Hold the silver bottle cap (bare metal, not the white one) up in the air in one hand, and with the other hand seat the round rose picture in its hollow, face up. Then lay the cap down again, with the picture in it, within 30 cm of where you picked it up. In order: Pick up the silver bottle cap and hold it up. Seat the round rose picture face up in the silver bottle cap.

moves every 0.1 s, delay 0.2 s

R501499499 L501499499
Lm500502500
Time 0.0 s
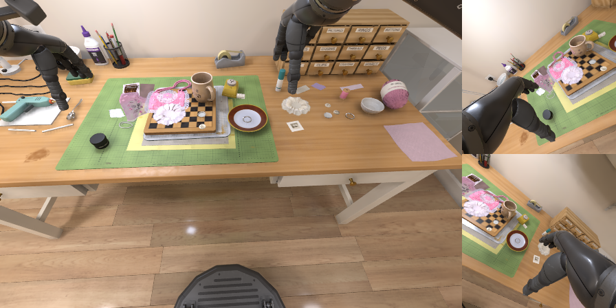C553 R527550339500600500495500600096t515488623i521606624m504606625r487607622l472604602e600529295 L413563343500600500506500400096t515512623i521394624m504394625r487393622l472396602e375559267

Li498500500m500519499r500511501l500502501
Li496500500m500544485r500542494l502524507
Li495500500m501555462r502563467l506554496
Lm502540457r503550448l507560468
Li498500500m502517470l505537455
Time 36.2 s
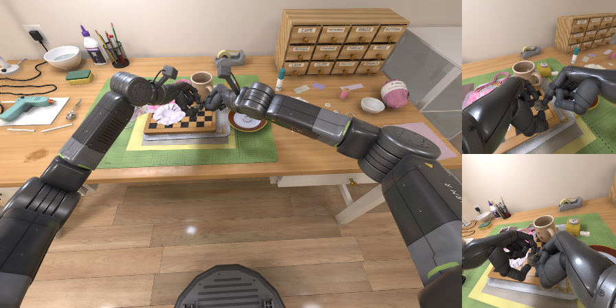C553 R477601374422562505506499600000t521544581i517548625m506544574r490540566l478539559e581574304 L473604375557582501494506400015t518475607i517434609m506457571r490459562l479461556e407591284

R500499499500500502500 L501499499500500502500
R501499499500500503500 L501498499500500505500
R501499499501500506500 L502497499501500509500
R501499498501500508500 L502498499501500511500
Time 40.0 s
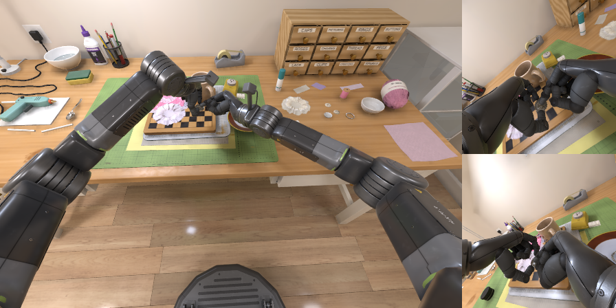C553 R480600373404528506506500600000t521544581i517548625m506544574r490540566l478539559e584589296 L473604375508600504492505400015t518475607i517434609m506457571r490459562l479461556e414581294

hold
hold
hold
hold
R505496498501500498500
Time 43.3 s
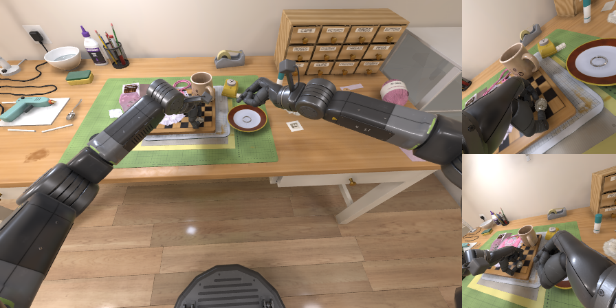C553 R507592369418557506503494600000t521544581i517548625m506544574r490540566l478539559e606562292 L470623380515599503493504400015t518475607i517434608m506457571r490459562l479461556e414589291

Lt500503500i500496500
Lt499504500i499494500m500500501r500500501l500500501
Lt499502500m500500502r500500502l500500502
Li499498499m500500503
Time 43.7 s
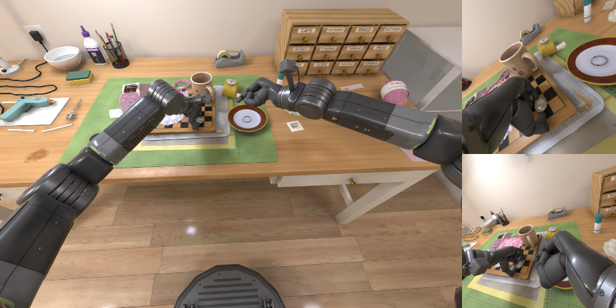C553 R507592369418557506503494600000t521544581i517548625m506544574r490540566l478539559e607562292 L470624380515599503493504400021t517479607i517429608m506457571r490459563l479461557e415589290

Lr500500502l500500502
hold
Lm500500501r500501501
L500496499
L499490499
L497484498
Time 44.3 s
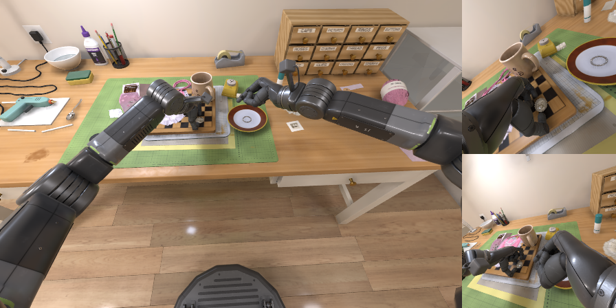C553 R507592369418557506503494600000t521544581i517548625m506544574r490540566l478539559e607562292 L470623380515599503493504400023t517480607i517427607m506457574r491460566l479461559e415589290

L493481496
L488478491
L482471486e479489496
L477467483
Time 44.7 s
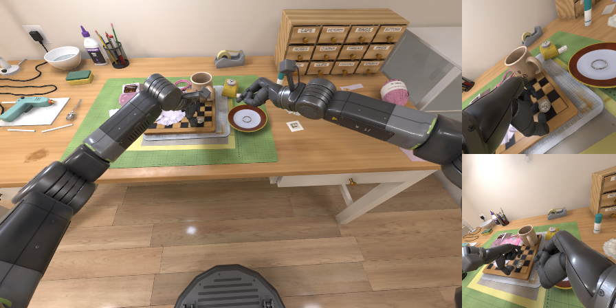C553 R507592369418557506503494600000t521544581i517548625m506544574r490540566l478539559e607562292 L468617379515599503493504400023t517480607i517427607m506457574r491460566l479461559e411586291

L477467482
L481472485
L486480489
L492489494
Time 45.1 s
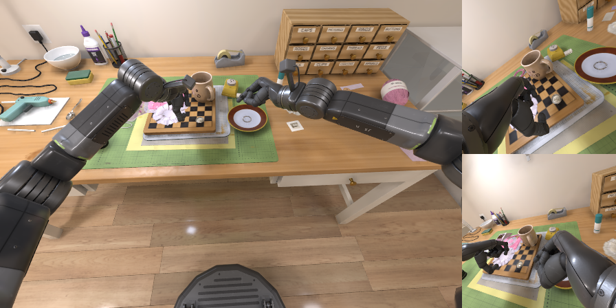C553 R507591369418557506503494600000t521544581i517548625m506544574r490540566l478539559e607562292 L460605372515599504493505400023t517480607i517427607m506457574r491460566l479461559e402582287

L497495497
hold
hold
hold
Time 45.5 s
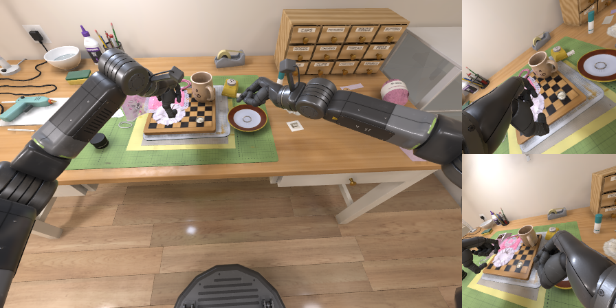C553 R507592369418557506503494600000t521544581i517548625m506544574r490540566l478539559e607562292 L457601370515599503493504400023t517480607i517427607m506457574r491460566l479461559e401581287

hold
hold
hold
hold
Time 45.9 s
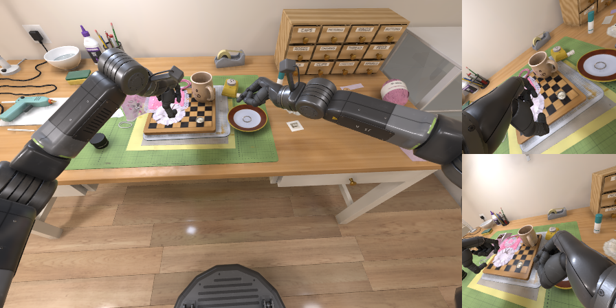C553 R507592369418557506503494600000t521544581i517548625m506544574r490540566l478539559e607562292 L457601370515599503493504400023t517480607i517427607m506457574r491460566l479461559e401581287

hold
hold
hold
